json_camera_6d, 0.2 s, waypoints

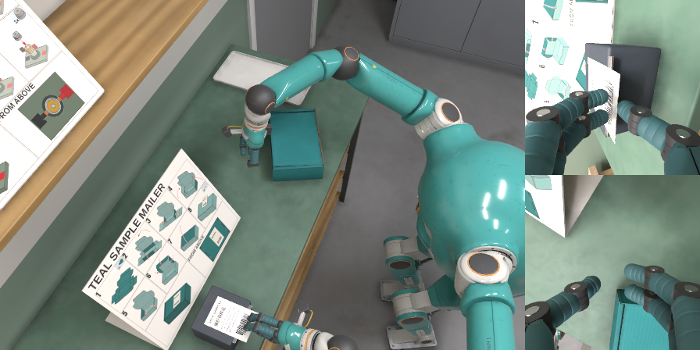R -38 -51 1286, -14 55 82, -21 -83 52, 23, tips 0 -20 145, 12 20 147, -12 20 147. L -22 365 1107, -82 -4 57, 42 65 64, 7, tips 0 13 146, 12 -12 147, -12 -11 147. Base. Camera 1199, -4 -57 -82
{"right": {"position": [-0.038, -0.051, 1.286], "rotation": [-0.966, 0.103, -0.236, -0.214, -0.828, 0.517], "gripper": 0.023, "thumb": [0.000, -0.020, 0.145], "index": [0.012, 0.020, 0.147], "middle": [-0.012, 0.020, 0.147]}, "left": {"position": [-0.022, 0.365, 1.107], "rotation": [0.399, -0.762, 0.510, 0.415, 0.646, 0.641], "gripper": 0.007, "thumb": [0.000, 0.013, 0.146], "index": [0.012, -0.012, 0.147], "middle": [-0.012, -0.011, 0.147]}, "base": [0.000, 0.000, 0.000]}

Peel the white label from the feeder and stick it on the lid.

{"right": {"position": [-0.038, -0.051, 1.286], "rotation": [-0.967, 0.103, -0.235, -0.214, -0.827, 0.519], "gripper": 0.023, "thumb": [0.000, -0.021, 0.145], "index": [0.012, 0.019, 0.147], "middle": [-0.012, 0.019, 0.147]}, "left": {"position": [-0.022, 0.365, 1.106], "rotation": [0.399, -0.762, 0.510, 0.415, 0.646, 0.641], "gripper": 0.000, "thumb": [0.000, 0.008, 0.146], "index": [0.012, -0.007, 0.147], "middle": [-0.012, -0.005, 0.147]}, "base": [0.000, 0.000, 0.000]}
